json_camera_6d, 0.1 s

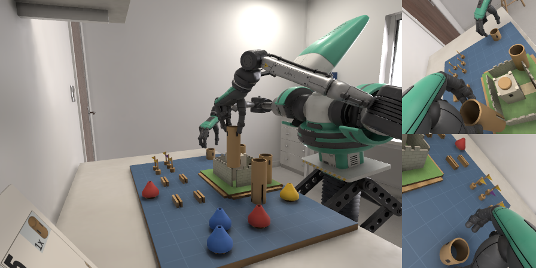R 46 48 1167, 3 98 17, -74 14 -65, 68, tips 14 5 125, 24 88 125, 7 88 126, -10 40 66, -21 39 59. L 100 -18 755, 3 98 17, 57 12 -81, 36, tips 15 -18 125, 24 -69 126, 7 -69 125, -10 -43 56, -22 -42 51. Base. Camera 347, -3 -98 -18
{"right": {"position": [0.046, 0.048, 1.167], "rotation": [0.667, 0.109, -0.737, -0.744, 0.137, -0.654], "gripper": 0.068, "thumb": [0.014, 0.005, 0.125], "index": [0.024, 0.088, 0.125], "middle": [0.007, 0.088, 0.126], "ring": [-0.010, 0.040, 0.066], "little": [-0.021, 0.039, 0.059]}, "left": {"position": [0.100, -0.018, 0.755], "rotation": [0.823, -0.122, 0.555, 0.567, 0.123, -0.814], "gripper": 0.036, "thumb": [0.015, -0.018, 0.125], "index": [0.024, -0.069, 0.126], "middle": [0.007, -0.069, 0.125], "ring": [-0.010, -0.043, 0.056], "little": [-0.022, -0.042, 0.051]}, "base": [0.000, 0.000, 0.000]}

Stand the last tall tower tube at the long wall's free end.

{"right": {"position": [0.045, 0.050, 1.169], "rotation": [0.661, 0.118, -0.741, -0.750, 0.137, -0.647], "gripper": 0.068, "thumb": [0.015, 0.005, 0.125], "index": [0.024, 0.088, 0.125], "middle": [0.007, 0.088, 0.125], "ring": [-0.010, 0.040, 0.066], "little": [-0.021, 0.039, 0.060]}, "left": {"position": [0.101, -0.012, 0.756], "rotation": [0.828, -0.121, 0.548, 0.560, 0.124, -0.819], "gripper": 0.022, "thumb": [0.016, -0.031, 0.123], "index": [0.023, -0.062, 0.124], "middle": [0.007, -0.063, 0.123], "ring": [-0.010, -0.043, 0.056], "little": [-0.021, -0.041, 0.051]}, "base": [0.000, 0.000, 0.000]}
